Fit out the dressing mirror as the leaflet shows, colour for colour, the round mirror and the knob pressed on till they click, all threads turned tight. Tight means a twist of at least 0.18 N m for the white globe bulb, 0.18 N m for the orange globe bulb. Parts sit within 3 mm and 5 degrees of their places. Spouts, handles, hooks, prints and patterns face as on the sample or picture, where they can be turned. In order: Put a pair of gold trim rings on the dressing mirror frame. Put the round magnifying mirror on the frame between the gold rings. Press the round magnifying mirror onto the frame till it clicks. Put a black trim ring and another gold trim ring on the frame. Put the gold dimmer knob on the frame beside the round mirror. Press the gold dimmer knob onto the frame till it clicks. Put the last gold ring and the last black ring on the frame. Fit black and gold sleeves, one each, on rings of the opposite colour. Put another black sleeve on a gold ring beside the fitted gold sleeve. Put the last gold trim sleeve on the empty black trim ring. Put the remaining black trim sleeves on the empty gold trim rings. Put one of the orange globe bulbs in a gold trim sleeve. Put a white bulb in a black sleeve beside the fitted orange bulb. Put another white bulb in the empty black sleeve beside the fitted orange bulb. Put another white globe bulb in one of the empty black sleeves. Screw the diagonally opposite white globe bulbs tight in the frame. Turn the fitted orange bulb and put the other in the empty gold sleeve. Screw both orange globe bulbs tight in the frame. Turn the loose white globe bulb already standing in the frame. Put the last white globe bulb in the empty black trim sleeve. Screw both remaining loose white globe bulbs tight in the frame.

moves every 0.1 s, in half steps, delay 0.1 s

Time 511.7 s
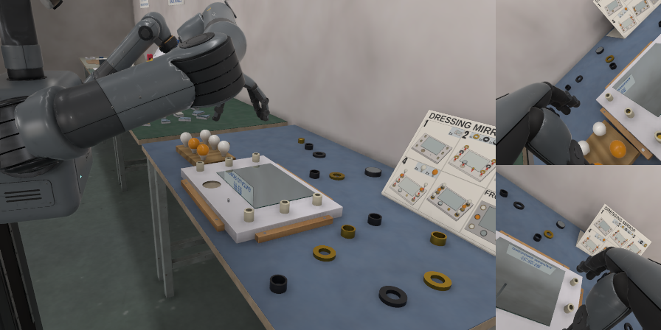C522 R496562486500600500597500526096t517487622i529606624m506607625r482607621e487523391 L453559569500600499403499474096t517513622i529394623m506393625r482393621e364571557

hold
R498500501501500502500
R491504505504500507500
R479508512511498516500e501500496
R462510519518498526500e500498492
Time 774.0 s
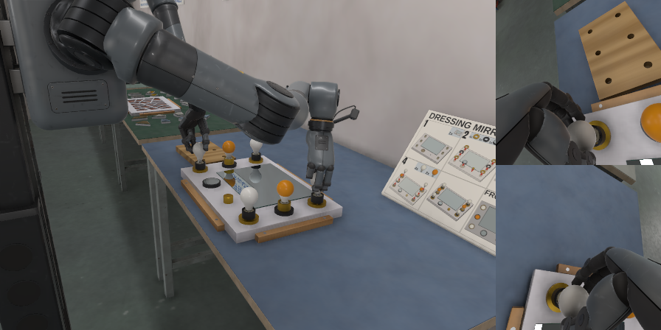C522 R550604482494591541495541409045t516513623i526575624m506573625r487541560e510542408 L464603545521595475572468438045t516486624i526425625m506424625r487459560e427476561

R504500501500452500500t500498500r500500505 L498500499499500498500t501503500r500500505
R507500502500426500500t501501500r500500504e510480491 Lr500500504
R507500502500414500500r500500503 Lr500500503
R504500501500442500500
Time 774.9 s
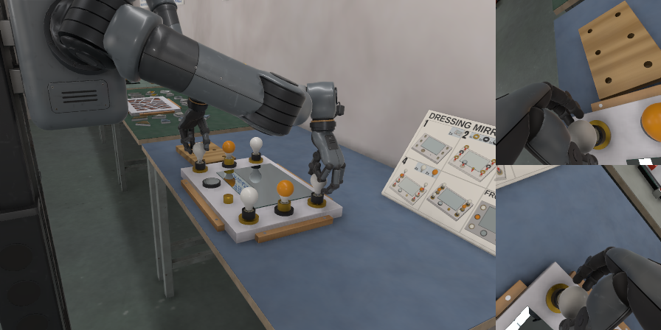C522 R551604482472591530548540422053t517512623i527581624m506582625r487540567e512538406 L464603545522594475572467438054t517489623i527418625m506418625r487460566e426476561

Rt500505500m500495500 Li500505500m500505500
Rt500504500i500495500m500495500 L500500500t500496500i500505500m500505500
Rt500499500i500495500m500495500 Lt500496500i500505500m500505500
R499500498500504500500i500496500m500495500 Lt500501500i500505500m500505500
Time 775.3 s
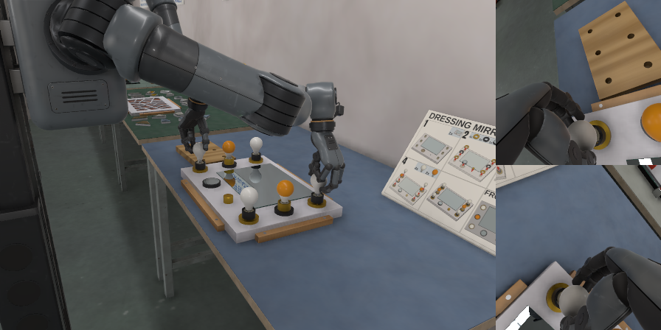C522 R551605482472591530548540422043t517516624i526575624m506575624r487540567e512538407 L464603545522594475571467438042t517483624i526425625m506425625r487460566e426476561

R499500498500518500500i500496500m500495500 Li500505500m500505500
R498500499500536500500i500496500m500495500 Lt500499500i500501500m500501500
R496500499500554500500i500496500m500495500 Lt500491499i500503499m500503499r500500499
R494498500500566500500t500502500i500501500m500499500e494510508 Lt501484498i500506499m500506498r500500497
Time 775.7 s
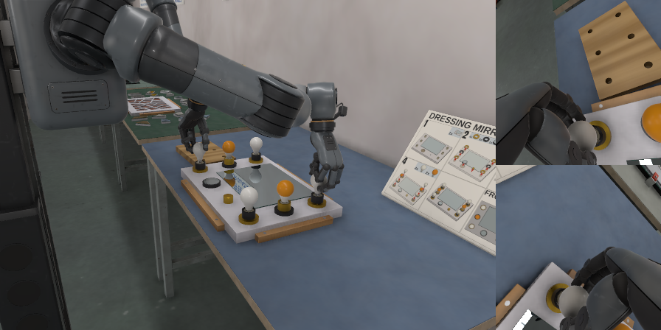C522 R551605482478591535532540414040t517514624i526571625m506569625r487540567e511540407 L464603545522594475572467438039t517484624i526428625m506428625r487460566e426476561

R492498500500560500500t500510499i500497499m500497499r500500499 Lt501480496i499509498m500509497
R494500502500546500500t501517497i499493498m500494497r500500497 Li499510498r500500497
R496500501500526500500t501514498 Lt502480496i499512498m500511497r500500497
Rt501514498i499492499m500492498r500500497 Lr500500497
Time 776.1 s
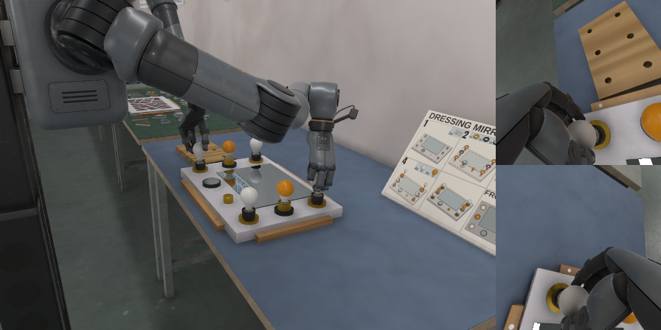C522 R550605482494591541495541409037t517517623i526571624m506569624r487540565e510542408 L464603545522594475572467438036t517481623i526428625m506429625r487460563e426476561

Rr500500497 Li499511498r500500497
Rt501515498m500492498r500500497
Rt501512499i499493499m500494498 Lt501485497i499508498m500508497
R500500500t500504499i500498499m500498499r500500501 Lt500495499i500503499m500503499r500500501
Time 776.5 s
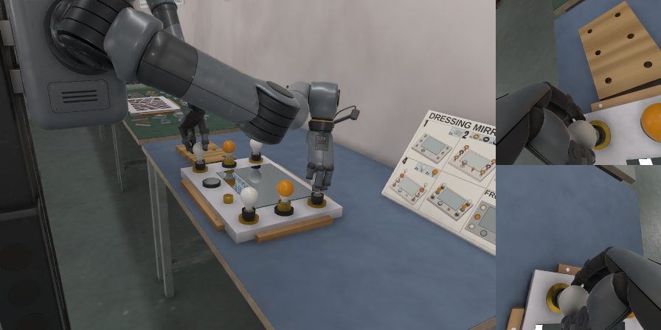C522 R550605482494591541494541409037t517517623i526570625m506569625r487540561e510542408 L464603545522594475572467438036t517481624i526429625m506429625r487460559e426476561

Rt500499500i500501500m500501500r500500502 L500498500t500501500i500499500m500499500
Rt500499500i500502500m500501500 Lt500501500i500499500m500499500
Rt500499500i500502500m500502500 Lt500501500i500498500m500498500
Rt500498500i500502500m500503500 Lt500502500i500498500m500498500
R500500500500496500500t500495500i501507500m500507500r500500501 Lt500505500i501493500m500493500r500500501
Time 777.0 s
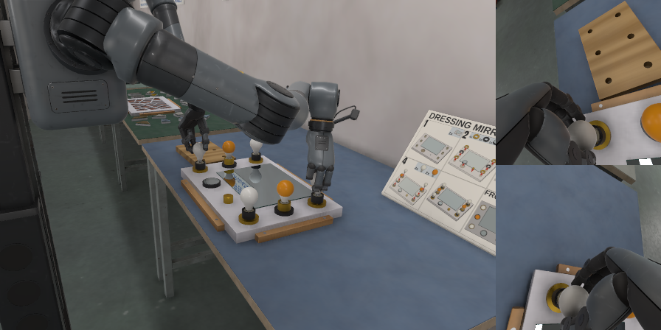C522 R550605482494591541494541409041t517515623i526573625m506571625r487540563e510542409 L464603545522594475572467438041t517484624i526426625m506427625r487459560e426476561

R502500499500476500500t500494500i501508500m500510500r500500502 Lt500506500i501492500m500492500r500500504
R506498500500450500500t500498500r500500503 Lt500503500r500500505
R509498502500422500500t500501500e512476492 L499500498499498498500i500498500
R507500502500410500500r500500502 Lr500500502e493506506
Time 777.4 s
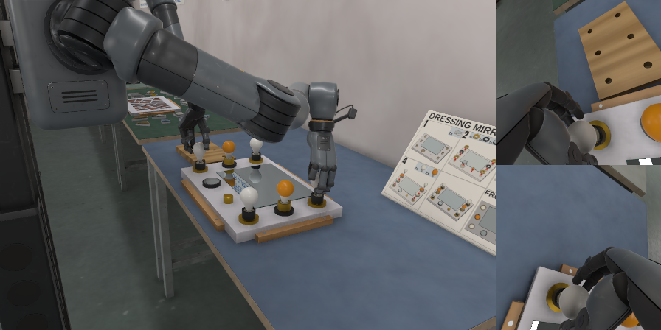C522 R551605482484591538519541411054t516510623i527581625m506581625r487540565e511540408 L464603545522594475572467438054t517489624i527418625m506419625r487460565e426476561

R504500499500440500500i500501500 Lr500500501
R500500500500478500500 Lr500500501
hold
R500500500500500500500
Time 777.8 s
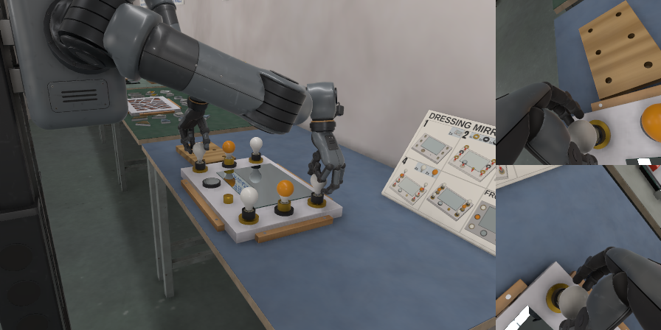C522 R551605482471591529549540423054t517512623i527581625m506582625r487540567e512538406 L464603545523594475572467439054t517489624i527419625m506418625r487460566e425476562

hold
Rt500503500i500497500m500497500 Lt500497500i500503500m500503500
Rt500505500i500495500m500495500 L500502500t500495500i500505500m500505500
R498500499t500505500m500495500 L501502502t500495500i500505500m500506500
Rt500504500i500495500m500495500 Lt500496500i500505500m500506500
R500500500t500499500i500495500m500495500 Lt500496500i499505500m500506500
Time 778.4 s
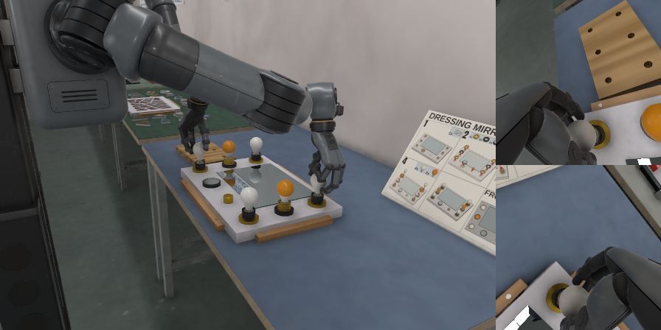C522 R551605482471591530549540423045t517515624i526577625m506577625r487540567e512538406 L464603545523594475572467439044t517484624i526424625m506424625r487460566e425476562

Ri500495500m500495500 Lt500496500i499505500m500506500
R500500500500502500500i500495500m500495500 Lt500501500i499505500m500506500
R498500499500518500500i500495500m500495500 Lt500499500i500501500m500502499
R496500499500536500500i500499500m500495500 L499498498t501491499i500503499m500504498r500500499
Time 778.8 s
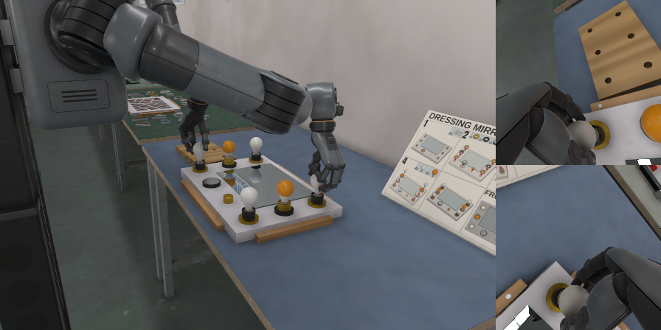C522 R551605482472591530548540422040t517514624i526571625m506570625r487540567e512538407 L464604545523594475572467439039t517484624i526428625m506429626r487460566e425476562

R494500500500556500500t500502500i500499500m500499500 Lt501482497i500506498m500507497r500500497
R494498500500566500500t501509499i500496499m500497498r500500499 Lt502479496i499510498m500510497
R494498500500560500500t501517498i499492498m500493497r500500497 Lr500500497
R494500500500546500500t501517498i499490498m500491497 Lt501480496i499511498m500512496r500500497
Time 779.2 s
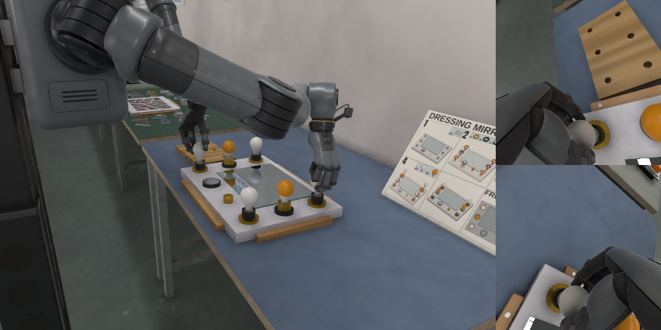C522 R551605482487591539511541409038t516516623i526571625m506569625r487540566e510541408 L464603545523594475572467439036t517481624i526428625m506428625r487460564e425476562

R496500499500526500500t501513498i499492498m500493498r500500497 Lr500500497
Rr500500497 Lr500500497
Rr500500497
Rr500500497 Lr500499497
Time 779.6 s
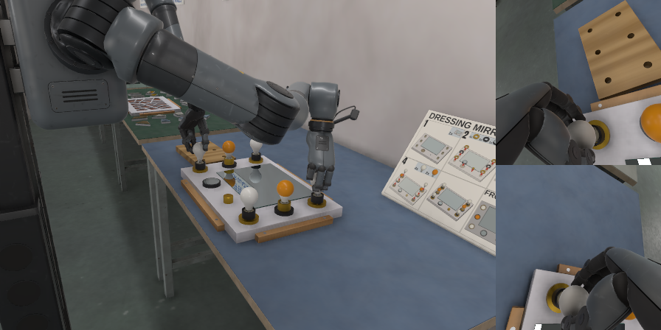C522 R550605482493591541496541409036t516516623i526570625m506568624r487541562e510542408 L464603545523594475572467439036t517481624i526429625m506429625r487459560e425476562

hold
Rt502515498r500501497
Rt502517497i499491498m500492497 Lr500499499
Rt502519497i499490498m500491497r500501498 L498498499
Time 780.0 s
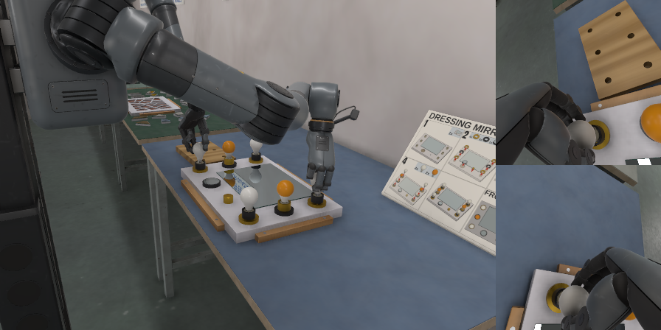C522 R550605482493591541496541409036t516517623i526570625m506568624r487541558e510542408 L464603545523594475572467439036t517481624i526429625m506429625r487458557e425476562

Rr500501499
Rt501516497i499491498m500493497r500501499
Rt501514498i499492498m500493498r500501499
Rt501513498m500494498
Rt501506499i500496499m500497499 Lt501490498i500505499m500506498
R500500500t500501500i500500501m500499500r500500501 L496496501t500499500i500501500m500501500
Rt500499500i500501500m500501500 Lt500501500i500499500m500499500
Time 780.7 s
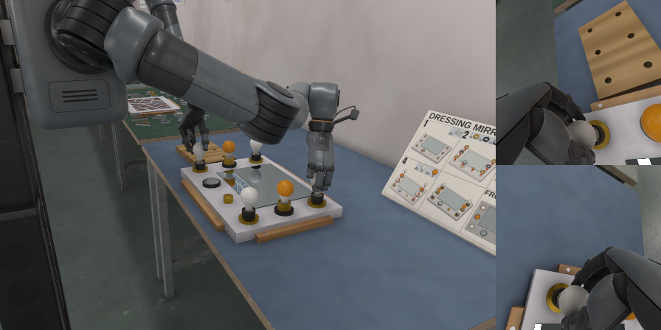C522 R550605482493591541496541409038t516516623i526571625m506569625r486543556e510542409 L464603545523594475572467439037t517482624i526428625m506428625r486458557e425476562

Rt500499500i500502500m500502500 Lt500501500i500498500m500498500
Rt500498500i500502500m500502500 L499498498t500501500i500498500m500498500
Rt500498500i500503500m500503500 Lt500502500i500497500m500497500
R500498500500488500500t500494500i501509500m500511500r500498503 L500500500t500507500i501492500m500491500r500501504
R504498499500464500500t500496500r500499505 Lt500505500r500501505
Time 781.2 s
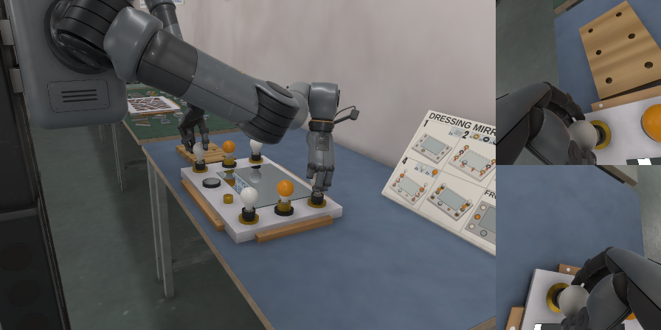C522 R550605482493591541497541409044t516513623i526574625m506573625r486543557e510542409 L463603545523594475572467439044t517485624i526425625m506425625r487458557e425476562

R506498500500438500500t500499500r500499505e510482491 Lt500502500r500501505
R507500502500416500500t500502500r500499505 Lm500499500r500501505
R507500502500426500500r500499504 Lr500501505
R504500499500462500500r500499503
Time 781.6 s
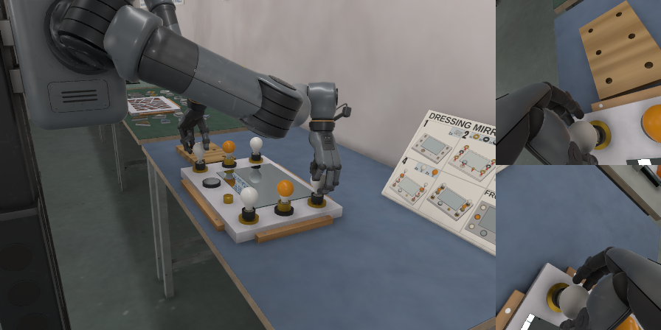C522 R551605482474591532541540418054t516511623i527581625m506582625r487541564e512539407 L463603545523594475572467439054t517489624i527419625m506418625r487460564e425476562

Rr500500502
R498500501
hold
hold
hold
